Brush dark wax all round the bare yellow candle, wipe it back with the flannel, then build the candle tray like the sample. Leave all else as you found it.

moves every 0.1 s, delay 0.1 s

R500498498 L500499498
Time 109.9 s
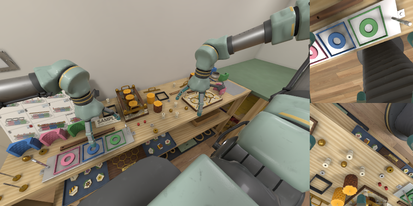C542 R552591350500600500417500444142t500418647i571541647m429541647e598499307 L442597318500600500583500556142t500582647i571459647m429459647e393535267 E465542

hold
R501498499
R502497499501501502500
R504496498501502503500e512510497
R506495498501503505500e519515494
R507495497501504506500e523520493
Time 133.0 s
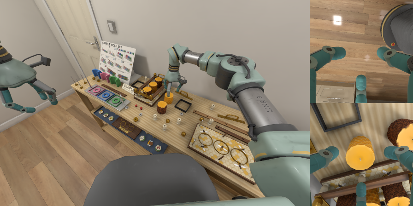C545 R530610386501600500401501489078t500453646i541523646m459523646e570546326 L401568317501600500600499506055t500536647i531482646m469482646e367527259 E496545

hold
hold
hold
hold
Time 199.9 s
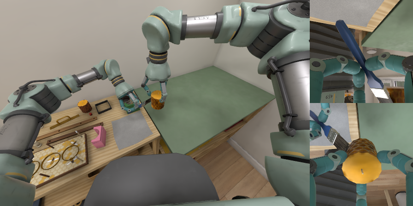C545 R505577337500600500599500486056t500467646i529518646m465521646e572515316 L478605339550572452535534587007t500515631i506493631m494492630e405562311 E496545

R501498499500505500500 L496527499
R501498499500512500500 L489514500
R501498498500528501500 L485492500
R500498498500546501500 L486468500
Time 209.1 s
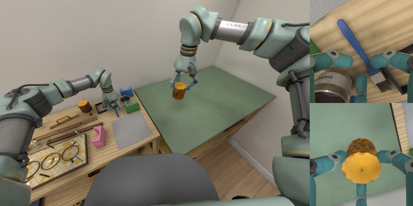C545 R534577352500600500410500544056t500467647i529518646m465520646e592524313 L436630368500600500412500452029t500522632i520489633m481489633e399563308 E496545

L501457498
L500466499
L500477499
L500487499
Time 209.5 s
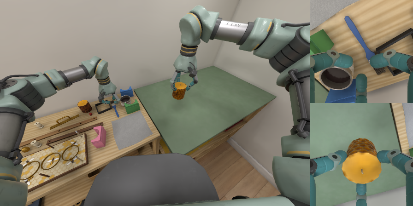C545 R534577352500600500410500544056t500467647i529518646m465520646e592524313 L436617368500600500412500452029t500522632i520489633m481489633e398553308 E496545

hold
hold
hold
hold
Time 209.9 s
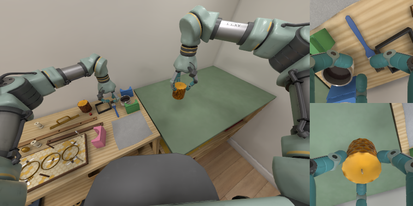C545 R534577352500600500410500544056t500467647i529518646m465520646e592524313 L436615368500600500412500452029t500522632i520489633m481489633e398552308 E496545

Lt500507506i506497506m494496506
Lt500525515i522488515m478487515
Lt500543515i537479515m463479515
Rt501515495i480489492 Lt500546507i542475507m458476507
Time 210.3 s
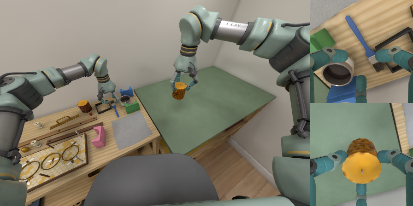C545 R534577352500600500410500544056t500467647i529518646m465520646e592524313 L436615368500600500412500452060t500539644i533481644m467481644e398552308 E496545

Lt500532500i529483500m470483499
Lt500518497i517490497m483490497
hold
hold
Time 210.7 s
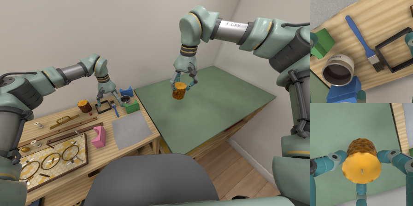C545 R534577352500600500410500544056t500467647i530518646m465520646e592524313 L436615368500600500412500452142t500580647i569460647m430460647e398553308 E496545

Lt500501500
L501498498500501501500t500495501i497502500m504502500
L505498493500503501500t500486500i490506500m511506500
L511498486500505500500t500488500i490506500
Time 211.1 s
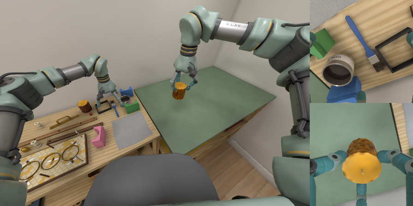C545 R534577352500600500410500544056t500467646i530518646m465520646e592524313 L436615368500600500412500452142t500579647i569460647m431460647e398552308 E496545

L520497475500509500500t500491499i491505499m509505499
L529496466500513500500t500495499i491505499m509505499
L538495456500517500500t500496500i490506500m509506500
L545495448500520500500t500495500i489506500m510506500
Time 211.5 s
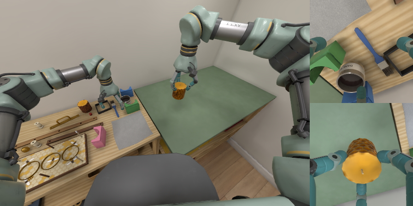C545 R534577352500600500410500544056t500467646i530518646m465520646e592524313 L443615360500600500407500462113t500566646i555468646m445468647e397552307 E496545

L548495444500522500500t500493500i489506500m511506500
L549495443500522500500t500492500i490506500m510506500
L545496448499520500500t500492500i490506500m510506500
L538498455499517500500t500492500i496503500m504502500
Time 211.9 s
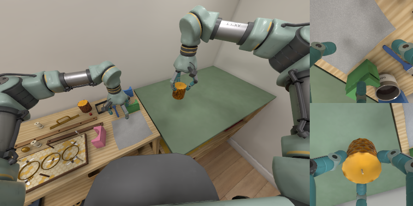C545 R534577352500600500410500544056t500467647i530518646m465520646e592524313 L458614342499600501401499486089t500557646i543475647m457475647e397551307 E496545

L525505470499512500500t500492500i496502500m504502500
L513510483t500491500m503502500
L505510493t500499500i497501500
Lt500494499i490506498m510506498
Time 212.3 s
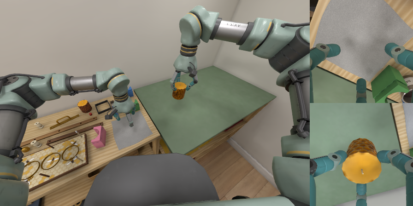C545 R534577352500600500410500544056t500467647i530518646m465520646e592524313 L466616333499600500400499499074t500547647i538478647m462478647e400552309 E496545

Lt500499500i499501500m502501500
Lt500491499i492505498m508505498
Lt500498501i504498501m496497501
hold
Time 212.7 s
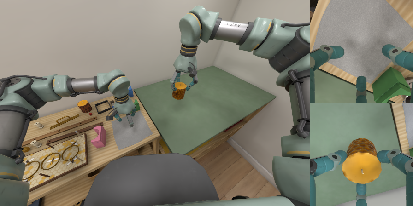C545 R534577352500600500410500544056t500467647i530518646m465520646e592524313 L466617332499600500400499499060t500541646i532482645m468482646e400554309 E496545

L499502499
L499509499i503498500
L500519499
L500529500
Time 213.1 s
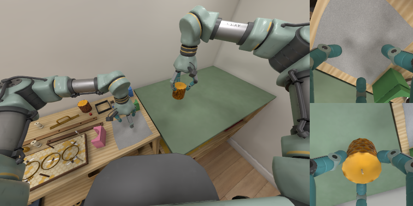C545 R534577352500600500410500544056t500467647i530518646m465520646e592524313 L466619332499600500400499499069t500543647i537479647m463478647e400554309 E496545

L500535500500500499500
L500536500
L500533499
L500526499
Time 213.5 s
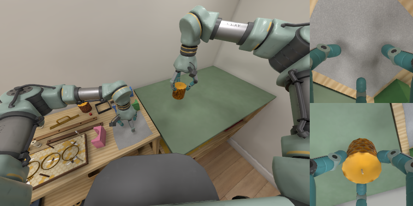C545 R534577352500600500410500544056t500467647i530518646m465520646e592524313 L466630333500600500400500499070t500543647i537478646m463478647e401561309 E496545

L500518499
hold
hold
hold
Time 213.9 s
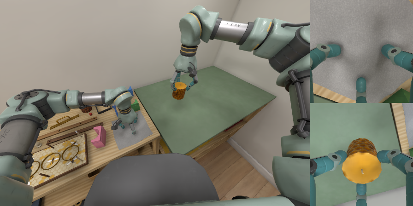C545 R534577352500600500410500544056t500467647i530518646m465520646e592524313 L466636333500600500400500499070t500543647i538478646m464479646e401566309 E496545

R500498499 Lm499500500
Lt500500499
Lt500495499i497502500m503502500
Lt500495500i496502501m504502501
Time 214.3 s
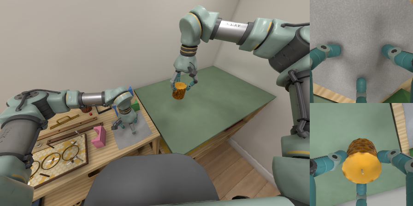C545 R534577352500600500410500544056t500467647i530518646m465520646e592525313 L466636333500600500400500499070t500543646i538479646m464479646e401566309 E496545

hold
Lt500496500i496502500m504502500
Lt500495500i495502500m504503500
Lt500495500i495502500m504503500
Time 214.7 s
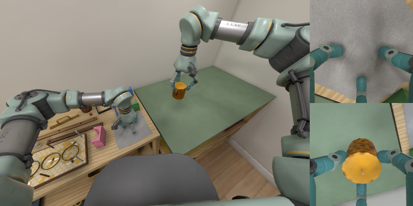C545 R534577352500600500410500544056t500467647i530518646m465520646e592524313 L466635333501600500400501499061t500537647i535480647m466481646e401566309 E496545

Lt500495500i496502500m504502500
Lt500495500i496502500m504502500
L499502498t500495500i496502500m504502500
Lt500495500i496502500m504502500
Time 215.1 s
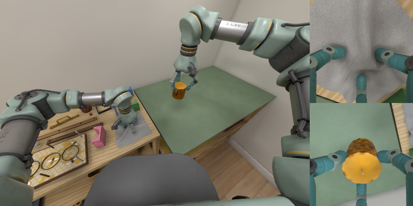C545 R534577352500600500410500544056t500467646i530518646m465520646e592524313 L466636333500600500400500499051t500531646i530482646m470483646e401566309 E496545

Lt500495500i496502500m504502500
Lt500495500i496502500m504502500
Lt500496500i496502500m504502500
Lt500496500i496502500
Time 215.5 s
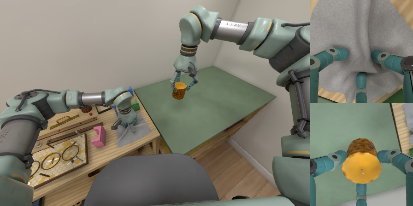C545 R534577352500600500410500544056t500467647i530518646m465520646e592524313 L466636333500600500400500499041t500525646i526485646m474485646e401566309 E496545

Lt500496500i497502500m503502500
Lt500496501i497502501m503502501
Lt500496501i497502501m503502501
Lt500496500i497502500m503502500
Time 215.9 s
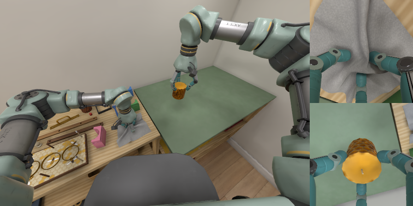C545 R534577352500600500410500544056t500467646i530518646m465520646e592524313 L466635333500600500400500499033t500520647i523487646m477487646e401566309 E496545

Lt500495500i496503500m504503500
Lt500495500i496503500m504503500
Lt500496500i496502500m504502500
Lt500496500i496502500m504502500
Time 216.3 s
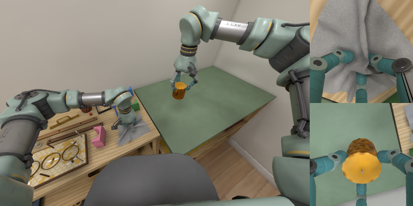C545 R534577352500600500410500544056t500467647i530518646m465520646e592524313 L466636333500600500400500499022t500514646i518490646m481490646e401566309 E496545

Lt500496500i496502500m504502500
Lt500496500i496502500
Lt500496500i496502500m503502500
Lt500496501m503502501
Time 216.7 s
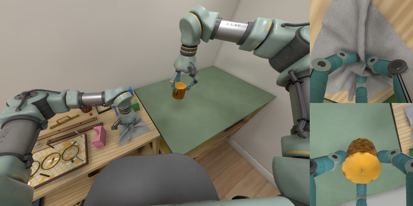C545 R534577352500600500410500544056t500467647i530518646m465520646e592524313 L466636333500600500400500499011t500509646i514492646m486492646e401566309 E496545

Lt500497501i497502501m503502501
Lt500496501i497502501m503502501
Lt500495500i496502500m504503500
Lt500500499i495503499m505503499
